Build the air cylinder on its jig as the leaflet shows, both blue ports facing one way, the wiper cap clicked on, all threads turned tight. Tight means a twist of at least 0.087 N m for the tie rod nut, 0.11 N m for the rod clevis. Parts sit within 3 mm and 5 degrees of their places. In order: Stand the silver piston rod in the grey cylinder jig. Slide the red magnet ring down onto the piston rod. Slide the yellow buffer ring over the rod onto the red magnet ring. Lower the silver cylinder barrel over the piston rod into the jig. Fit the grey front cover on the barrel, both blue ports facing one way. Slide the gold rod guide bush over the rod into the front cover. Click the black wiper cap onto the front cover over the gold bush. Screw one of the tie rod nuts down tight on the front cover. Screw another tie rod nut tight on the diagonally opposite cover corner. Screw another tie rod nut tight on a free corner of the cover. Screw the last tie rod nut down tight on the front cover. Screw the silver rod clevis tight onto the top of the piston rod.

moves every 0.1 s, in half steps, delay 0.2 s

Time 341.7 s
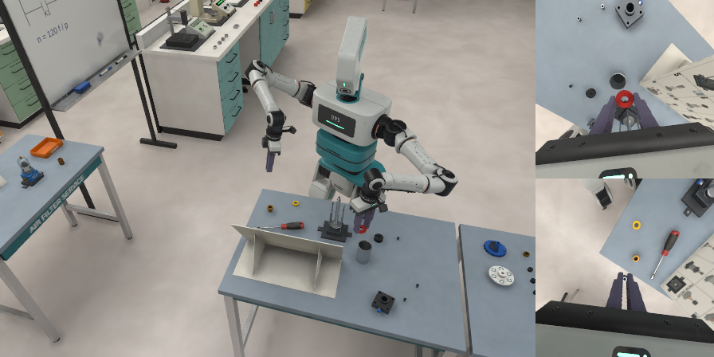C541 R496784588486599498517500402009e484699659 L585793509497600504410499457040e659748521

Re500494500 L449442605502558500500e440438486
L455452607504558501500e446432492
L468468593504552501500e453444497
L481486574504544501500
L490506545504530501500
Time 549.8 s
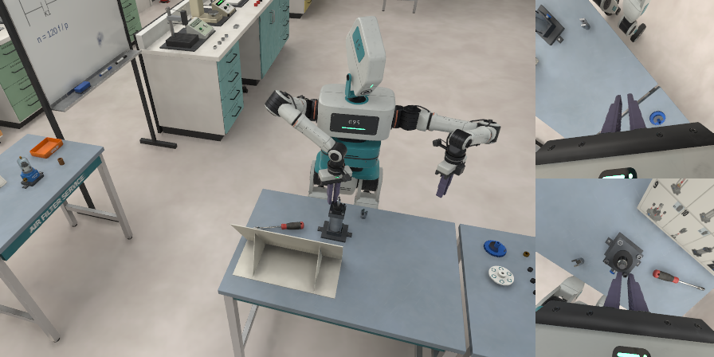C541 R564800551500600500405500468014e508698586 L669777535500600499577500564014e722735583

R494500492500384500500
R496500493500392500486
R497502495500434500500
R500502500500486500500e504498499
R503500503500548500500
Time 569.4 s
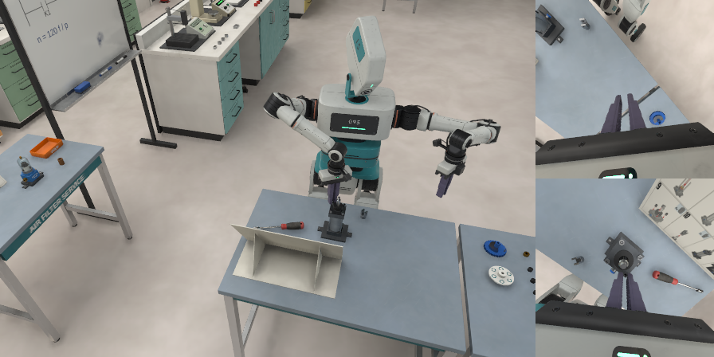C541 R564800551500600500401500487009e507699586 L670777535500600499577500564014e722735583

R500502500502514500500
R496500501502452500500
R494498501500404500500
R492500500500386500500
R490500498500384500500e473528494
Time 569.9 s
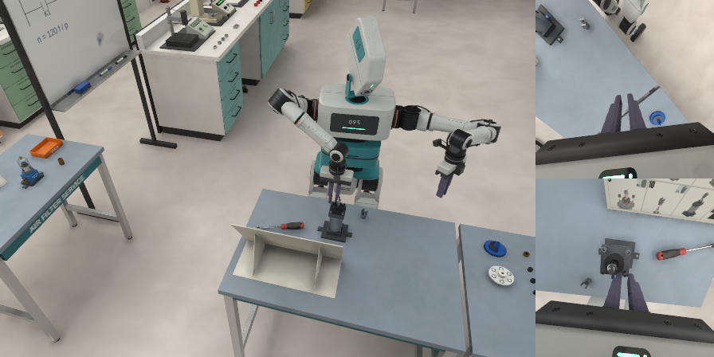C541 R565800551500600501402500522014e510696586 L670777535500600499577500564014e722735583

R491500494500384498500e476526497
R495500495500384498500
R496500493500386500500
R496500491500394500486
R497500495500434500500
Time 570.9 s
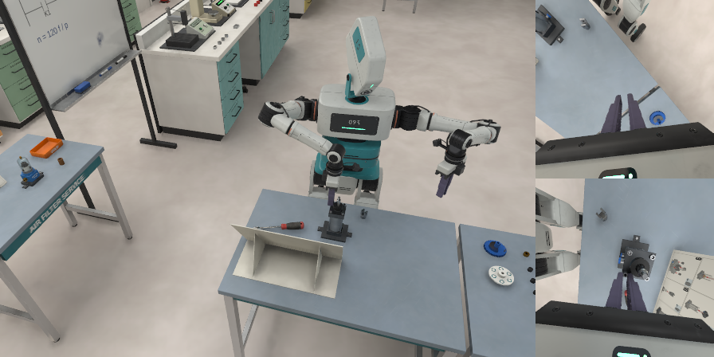C541 R562800550500600500467500405010e500707584 L669777535500600499577500564014e722735583

R509500506500616500500e527466506
R509500504500614500500e529468507
R510500502500614500500e532470505
R508500500500606500510e532472505
R504500499500566500504
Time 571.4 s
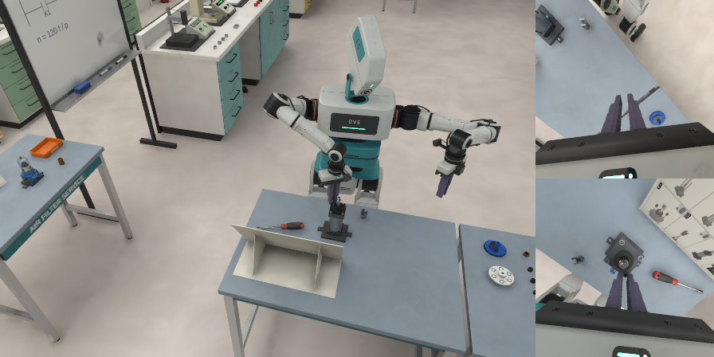C541 R564800551500600500401500486010e507699586 L670777535500600499577500564014e722735583

R502500500
hold
hold
R500500500500500500500
hold
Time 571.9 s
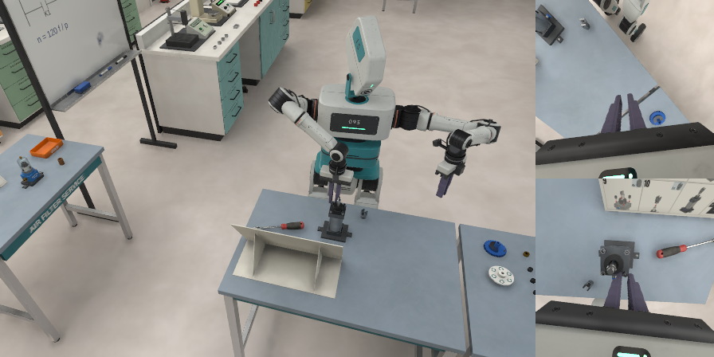C541 R565800551500600500407500536014e511695587 L670777535500600499577500564014e722735583

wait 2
R498500500500462500500
R494500499500424500500
R492500498500414500500
R495500497500414500500
R495498497500412500500
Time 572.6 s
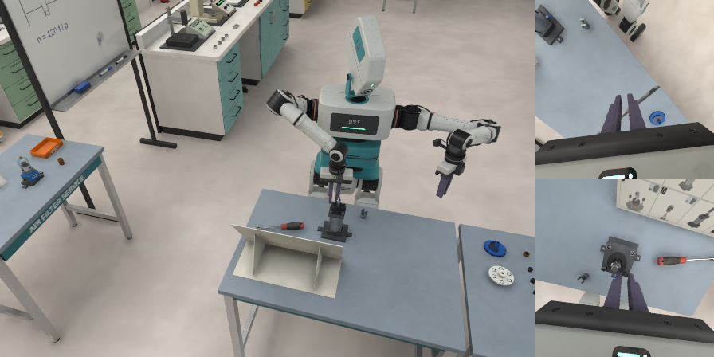C541 R565800551500600500400500508014e508698586 L670777535500600499577500564014e722735583

R495500497500412500500e484520496
R495500497500414500500
R497500495500420500486
R497500497500450500500
R500500500500488500500
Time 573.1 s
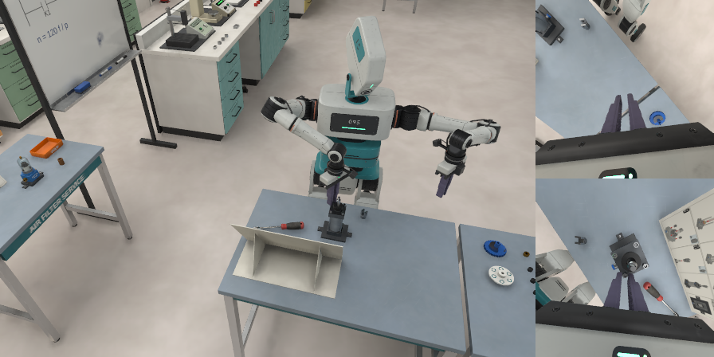C541 R563800551500600500427500431014e503704585 L670777535500600499577500564014e722735583

R501502502500522500500
R503502503500546500500
R501500502500558500500
R503500503500562500500e516480504
R504500501500564500500
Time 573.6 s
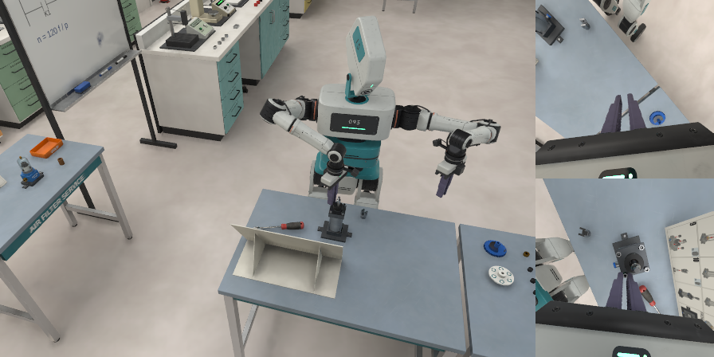C541 R563800550500600500430500429009e502705584 L670777535500600499577500564014e722735583

R504500501500562500500
R504500501500562500500
R504500501500564500500
R504500499500564500500e519480504
R504500499500560500500
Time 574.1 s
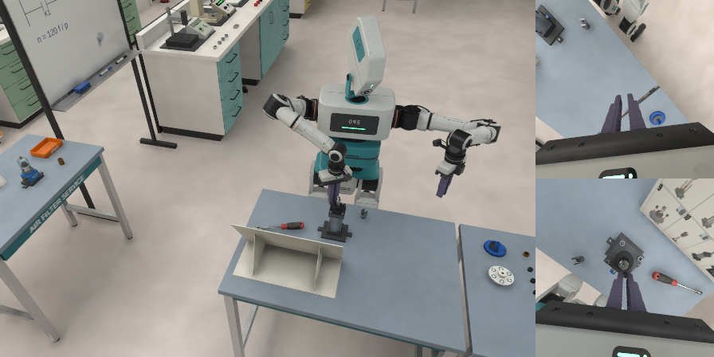C541 R564800551500600500401500486009e506699586 L670777535500600499577500564014e722735583

R502500499500538500500
R500500500500514500500
hold
hold
R500500500500502500510
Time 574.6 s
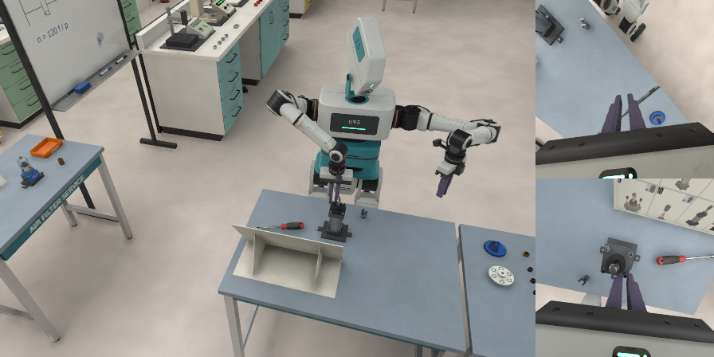C541 R565800551500600500402500520010e509697586 L670777535500600499577500564014e722735583

R500500500500500500504
hold
hold
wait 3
R498500501500452500500
R494500501500404500500
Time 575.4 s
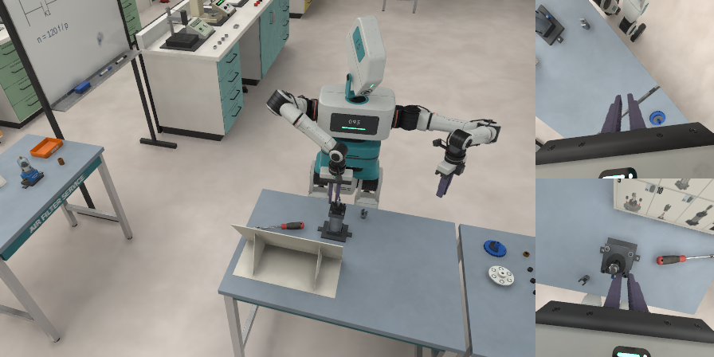C541 R565800551500600500402500520014e509697586 L670777535500600499577500564014e722735583

R492502498500388500500e475528494
R494502499500388500500e481526494
R497500497500388500500
R495500495500394500486
R497500495500436500500
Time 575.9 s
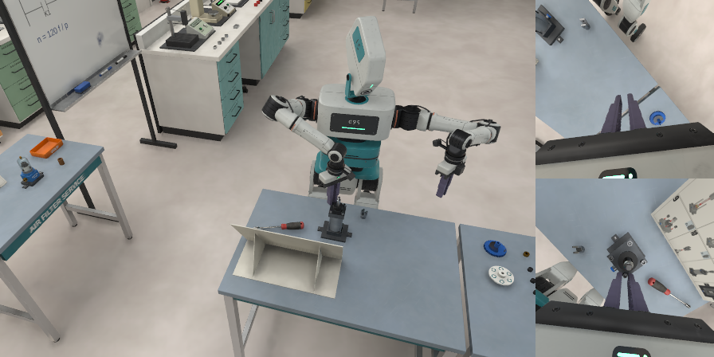C541 R564800551500600500417500444014e504703585 L670777535500600499577500564014e722735583

R498500500500484500500
R501500502500520500500
R501500502500544500500
R503500503500554500500e514482503
R503500503500552500500
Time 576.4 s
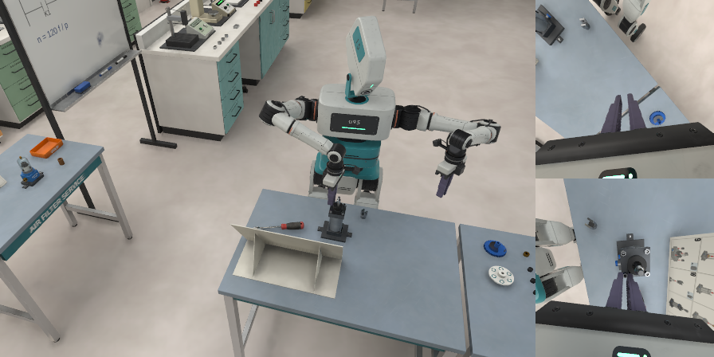C541 R563800550500600500448500415009e501707584 L670777535500600499577500564014e722735583

R501500502500532500500
R500500502500512500500
hold
hold
R500500502502500500510
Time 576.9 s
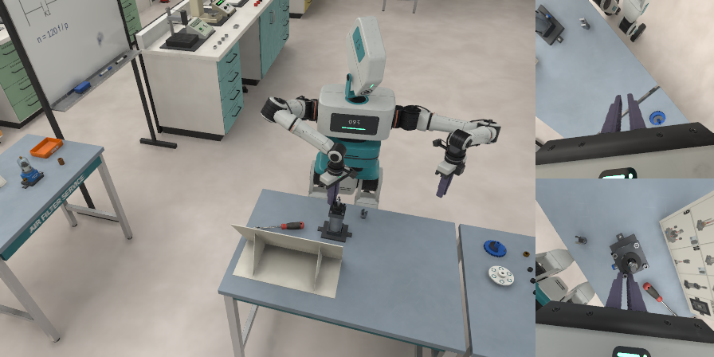C541 R563800551500600500422500437010e503704585 L670777535500600499577500564014e722735583

R500500502502500500504
hold
R500500502500500500500
hold
hold
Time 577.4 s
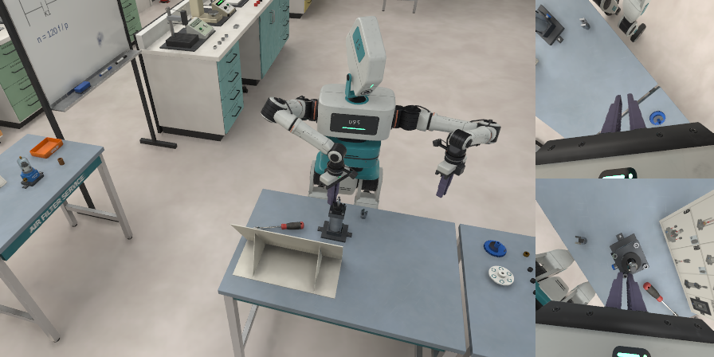C541 R563800551500600500422500437010e503704585 L670777535500600499577500564014e722735583

hold
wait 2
R500480500 L477512509500484500500
R496460501500502500500 L453526518502468500535
R476452507500512500500 L428540527502454500500
R452450514500522500500 L408548532500444500500
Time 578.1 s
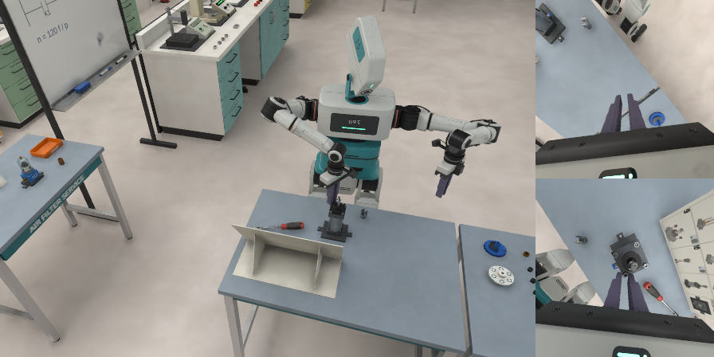C541 R563799551500600500422500437014e503703585 L668778536500600499574500568014e721735583

R421456521500528500500 L398550534500438500500
R397464528500532500500e425486575 L398548534500436502500e454500442
R388472532502534500500e423496583 L397548536500436502500
R386478533502534500500e427508586 L399550538500438502500
R384482533501534502500e427526586 L402552541500438502500
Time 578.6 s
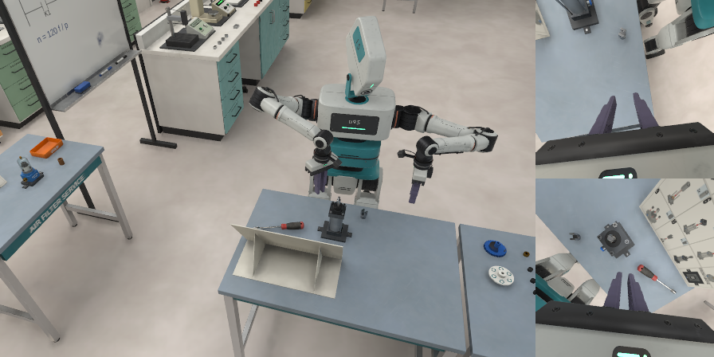C541 R544785556501600499409500458014e485698604 L640792545501600500524500597049e709736566

R384484533501534502500e428548582 L403552545500436502500
R384486533501534502500e432564581 L409558549500436502500
R382486532501532502500e447560580 L417562549500436502500
R382484532501532502500 L435562542500444502500
R388482530501532502500 L454558530500456502500
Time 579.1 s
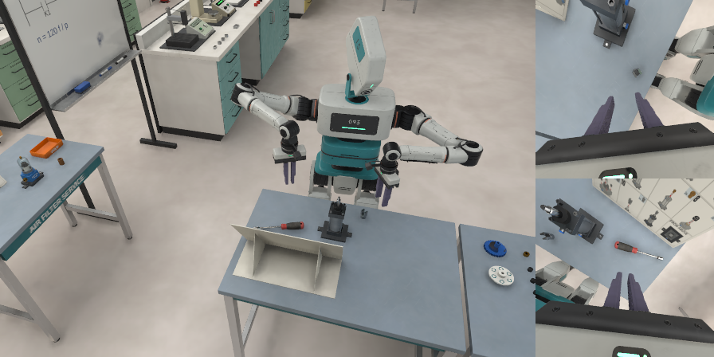C541 R515781564501600500401501486014e468708624 L616806557501600500470501595049e690740552

R410484524501528502500 L476548517500474502500
R434488518501520502500 L493534504500488502500
R465494508501510502500 L500520498
R489498502 L500512498
R498500500 L500506500
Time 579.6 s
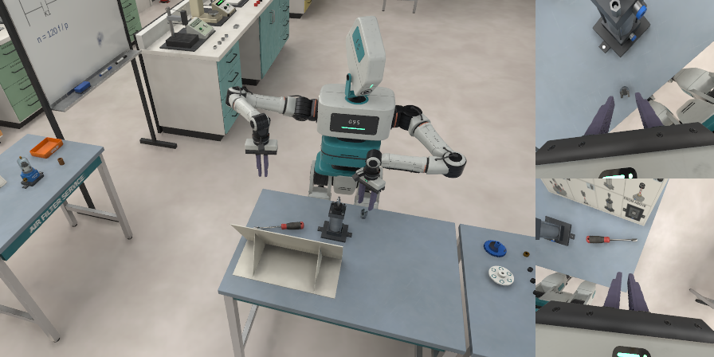C541 R489777572501600500401501513014e461721641 L605820564501600499439501579049e678748548

hold
hold
hold
L500516500
L500532500500498500500
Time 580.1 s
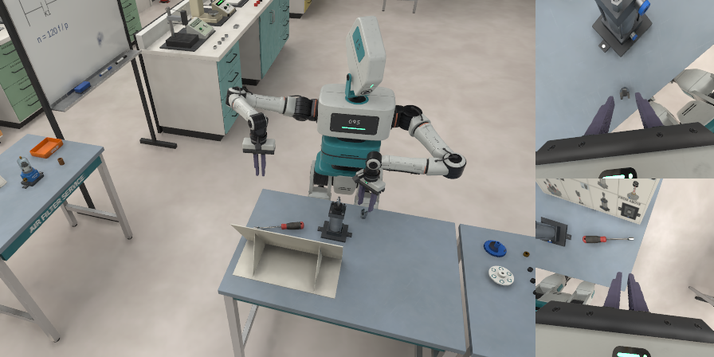C541 R487776572500600500401500514014e461721641 L605821564500600499439501579049e678749548

L500542500
L500542500
L500532502
L500520500500500500460
L500510500500500500460
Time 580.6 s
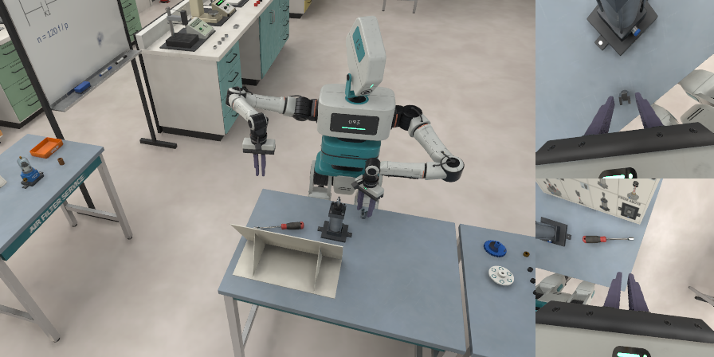C541 R487776572500600500401500514014e461721641 L605831564500600500438501579049e678754548

L500506500500500500460
hold
L500500500500500502460
L500498500500500502476
L498498500500500500500
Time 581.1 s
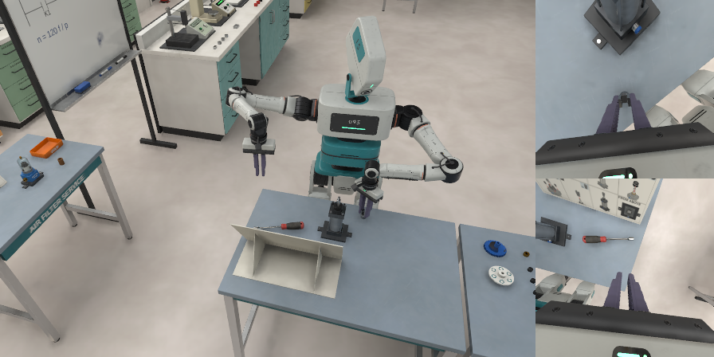C541 R487776572500600500401500514014e461721641 L605833564500600500438501579024e678756549

hold
hold
hold
R527506488499482485500 L502480500
R557514476497464470528 L500456500500498500500
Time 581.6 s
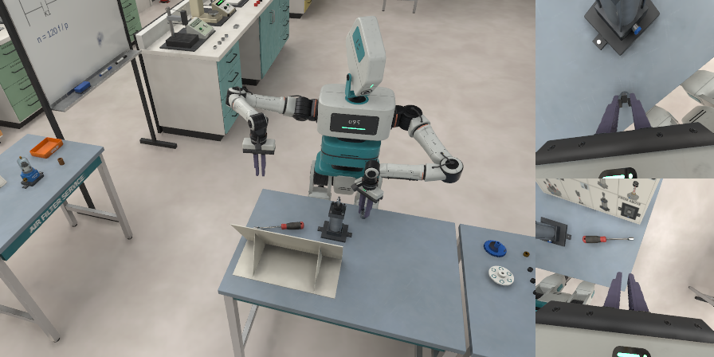C541 R487776572500600500401500514014e461721641 L605833564500600500438500579025e678756549

R573520470491452459500 L491426496500484500500
R584520466485446451500e499510485 L481402492500470500500e482448488
R589518463479446450500 L467392484500454498500e469442483
R589518463474446451500 L452394479502440499500e451442482
R589518463469448450500 L440398474502432500500
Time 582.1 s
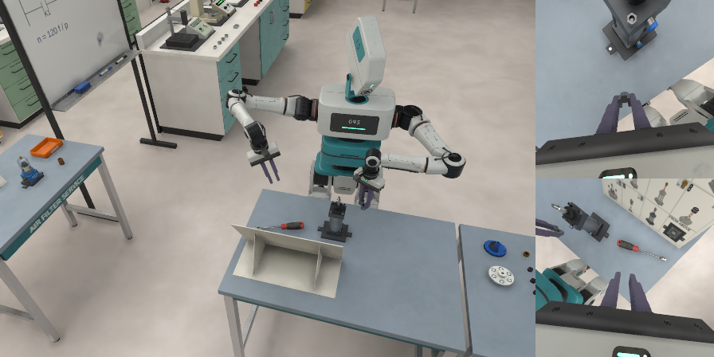C541 R508781564538592499412536468041e461723636 L601811562500600499422501563025e674745546

R589516461463452448500 L435400469500428500500
R589512461458456449500 L431404468500424500500
R587512463456460451500e502532464 L426410464500420502500
R585512462452464452500e505538460 L421416461498414501500
R583512462448470451500e510548455 L421424461498410500500e425436515
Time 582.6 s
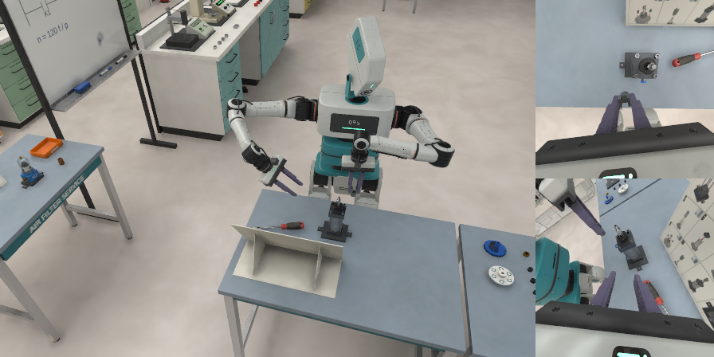C541 R532785553577564498459547422042e461731626 L583784553500600501400500497025e656729544

R582512464444474450500e513560452 L430448467500418500500e435438522
R580510465443478452500 L445472473498430501500
R569508469450486458500 L469498483498454501500
R557506474459492466500 L489516493500480502500
R548506486476498480500 L497518497500492502500
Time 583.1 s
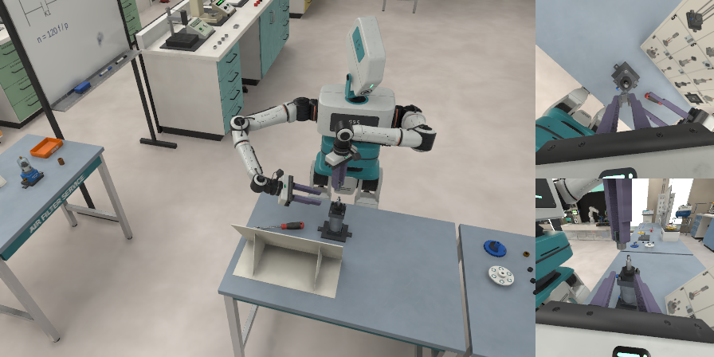C541 R552788544596527497493515401042e465743615 L566772546501600500424501436025e641716548

R544506496492500492500 L500512500
R546504498 L500504500500498500500
R548506499 L500502498
R543508500e510500484
R533506499
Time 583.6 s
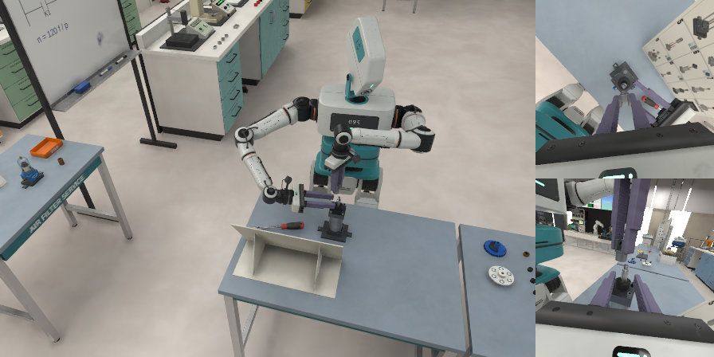C541 R566790541599514497497500400042e469753608 L565775545500600500428500430025e640718548

R521502499
R512502501
hold
hold
hold
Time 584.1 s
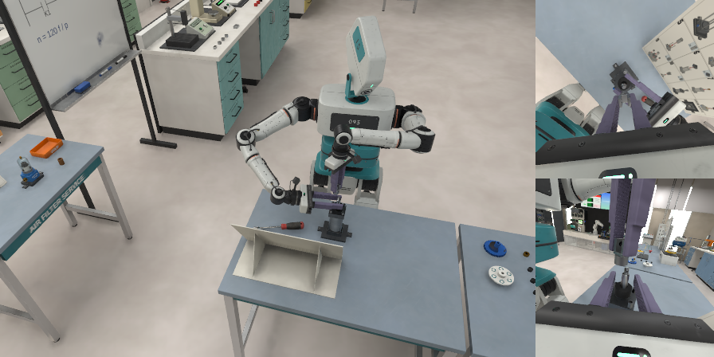C541 R572791541599514497496500400042e471754605 L566775545500600500428500430025e640718548

L509500490
L517504481
R500500498 L516510483
L510514490
L505514495
R500500500500500500460 L500512498
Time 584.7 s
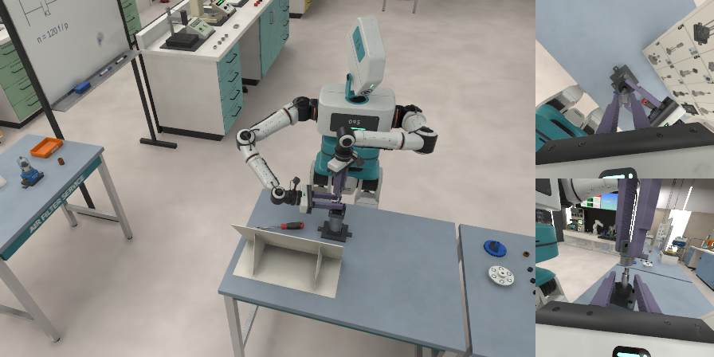C541 R572791541599514496496500400042e471754605 L568777542500600500428500430025e643719547

R500500500500500500460 L500512500
R500500500500500500460 L500512502
L500506500
R500500500500500500466 L500500500500508500500
R500500500 L500500500498546500500
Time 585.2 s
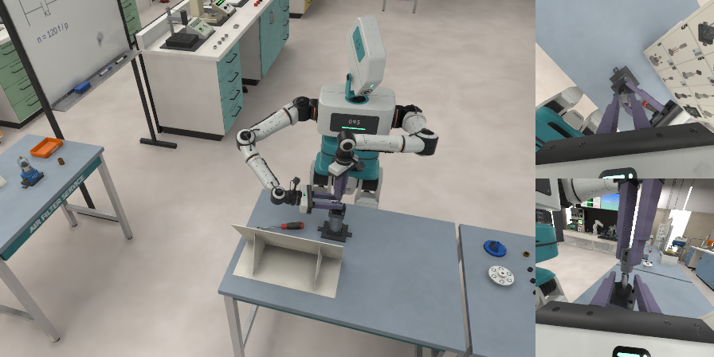C541 R572791541599514496496500400034e471754605 L569780542500600500428500431025e643720546

L500500500498588500500
L500500500500606500500
L500500500500608500500
L500500500500608502500
L498500500500610502500
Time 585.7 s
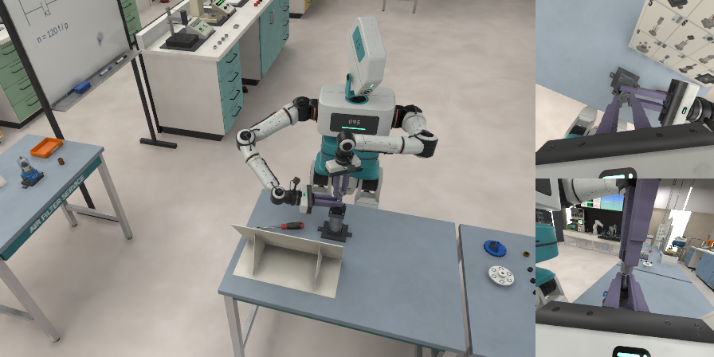C541 R572791541599514496496500400015e471754605 L569780542501600500402501480025e643722546

L498500500500610500500
L498500500500610500500
L500500500500608502500
L500500500500608502500
L498500501500610500500
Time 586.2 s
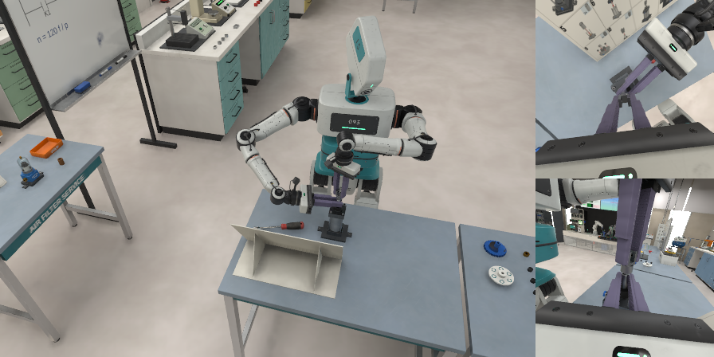C541 R572791541599513496496500400015e471754605 L569780541501600500434501575025e642725546

L498500501500610500500
L500500502500610500500
L500500500500610500500
L500500500502610500500e500486502
L500500502500608500500
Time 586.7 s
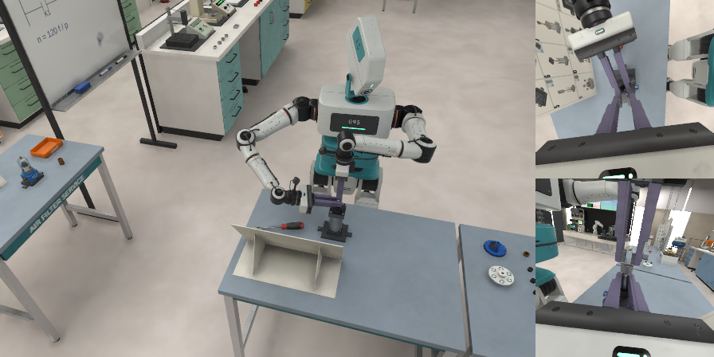C541 R572791541599514496496500400015e471754605 L569780541500600499532501595025e642728545

L500500502500608500500
L500500502500610498500
L500500502500610498500
L500500502500610498500
L500500500500610500500
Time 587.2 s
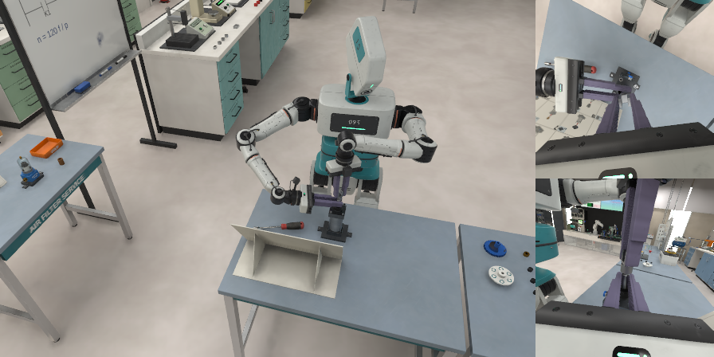C541 R572791541599514497496500400015e471754605 L569780541500600499598500519025e643727545

L500500500500610500500e500484502
L500500500500608498500
L500500502498600500500
L502500500498562500500
L502500500500522500500
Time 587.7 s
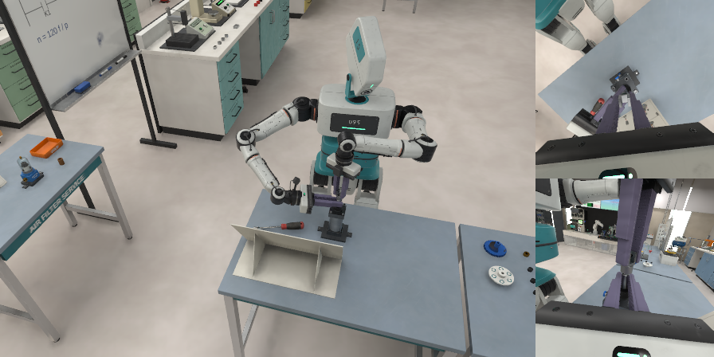C541 R572791541599514496496500400015e471754605 L569780541500600500565500424025e643727545

hold
L500500500
L500500500500500500512
hold
hold
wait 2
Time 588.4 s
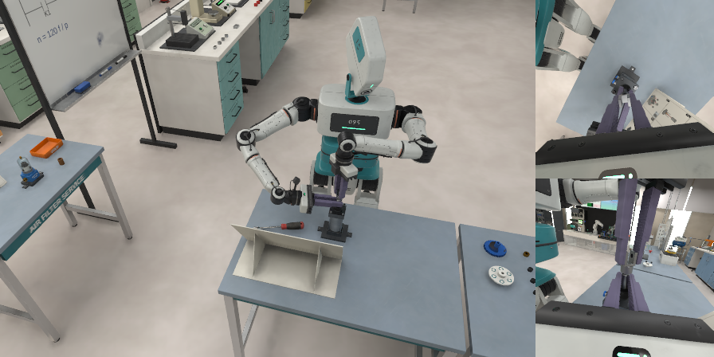C541 R572791541599514497496500400015e471754605 L569780541500600500541500409025e643727545

hold
L500500500500492500500
L500500500500452500500
L500500500500410500500e501484502
L500500500500394500500
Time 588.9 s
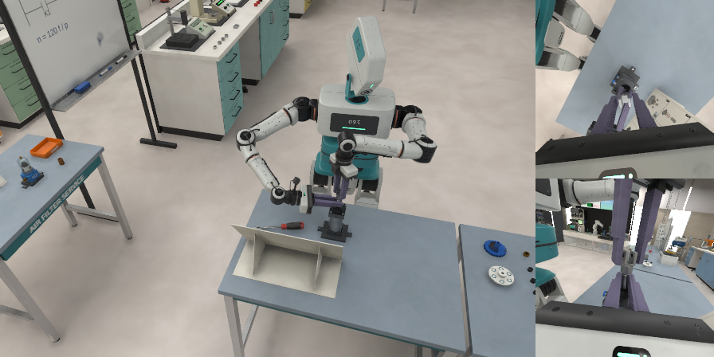C541 R572791541599514496496500400015e471754605 L569780541500600500544500410037e643727545

L500500500500390500500
L500500500500388500500
L500498500500388500500
L500500500502390500500
L500500500502390500500
